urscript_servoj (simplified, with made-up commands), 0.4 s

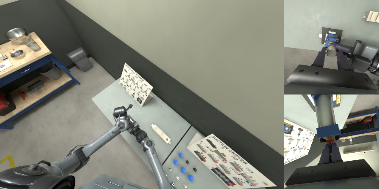R joints -12 -7 -32 74 -20 -9 -21, 338 187 184, 47 77 -42, -85 52 0, 11. L joints -3 16 -35 108 67 -102 118, 339 190 233, 0 0 -100, -54 -84 0, 39. Torso joints 740. Base. Head 15 64. Camera 220 16 1032, 42 11 -90, 26 -97 0
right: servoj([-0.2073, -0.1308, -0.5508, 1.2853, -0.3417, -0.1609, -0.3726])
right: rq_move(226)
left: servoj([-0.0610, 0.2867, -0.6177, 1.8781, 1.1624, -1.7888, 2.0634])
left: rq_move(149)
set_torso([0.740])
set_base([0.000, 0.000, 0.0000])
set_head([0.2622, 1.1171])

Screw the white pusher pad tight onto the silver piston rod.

right: servoj([-0.2076, -0.1304, -0.5508, 1.2864, -0.3421, -0.1597, -0.3727])
right: rq_move(255)
left: servoj([-0.0601, 0.2902, -0.6202, 1.8813, 1.1616, -1.7920, 2.0675])
left: rq_move(198)
set_head([0.2638, 1.1173])
